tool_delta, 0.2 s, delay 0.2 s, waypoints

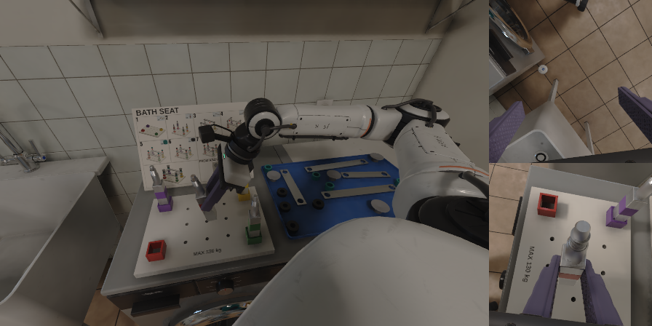R -97 372 332, -50 87 0, -15 -9 98, 28. L -404 235 -28, 0 100 0, -26 0 -96, 128. Base. Head -46 37. Camera 520, 0 60 80, 100 0 0

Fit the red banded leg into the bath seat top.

R586465545507513502473 L500500500500500500500 B500500500 E501500
